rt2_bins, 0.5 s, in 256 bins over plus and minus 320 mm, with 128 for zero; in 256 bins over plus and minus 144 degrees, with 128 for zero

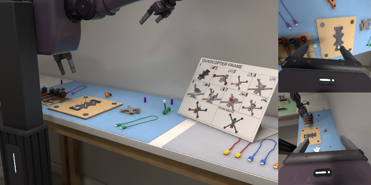R 463 -284 442, 21 75 -63, 97 -25 2, 110. L 366 162 170, 9 -28 -95, -34 -91 24, 110. Base. Camera -895 -925 494, 86 44 -26, 46 -89 -1

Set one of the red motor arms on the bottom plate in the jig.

0 128 128 128 128 128 128 0 123 147 119 136 131 132 0 128 128 128
